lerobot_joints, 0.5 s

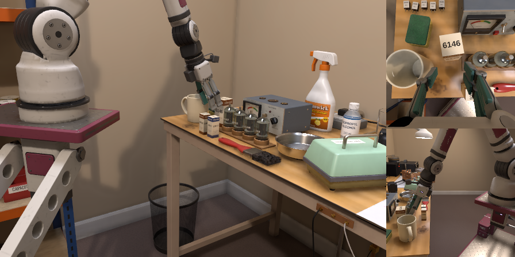R joints 32 32 -8 126 153 2 36, 679 -328 95, 28 -29 -91, -72 -69 0, 58. Torso joints 379. Camera -411 -498 333, 94 19 -29, 21 -98 2
{"j1.pos": 31.9, "j2.pos": 32.5, "j3.pos": -8.0, "j4.pos": 125.7, "j5.pos": 152.5, "j6.pos": 2.1, "j7.pos": 36.1, "grip.pos": 48, "t1.pos": 379.3}

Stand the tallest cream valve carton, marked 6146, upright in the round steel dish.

{"j1.pos": 30.3, "j2.pos": 35.9, "j3.pos": -10.3, "j4.pos": 123.9, "j5.pos": 144.7, "j6.pos": 4.3, "j7.pos": 44.6, "grip.pos": 48, "t1.pos": 379.3}
